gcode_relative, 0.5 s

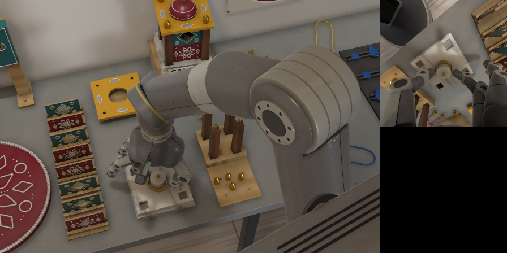R 473 91 881, 2 1 -100, 77 63 3, 42, tips 0 -33 176, 30 99 174, 0 32 178, -30 100 175. Base. Camera -81 334 1931, 50 -29 -82, -49 -87 1

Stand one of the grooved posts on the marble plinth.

G91 G1 X0.0 Y-0.5 Z39.8 A0.0 B0.0 C0.0 S45.9
M100 (index) 0.0 15.2 -10.6
M100 (ring) 0.0 16.1 -12.8
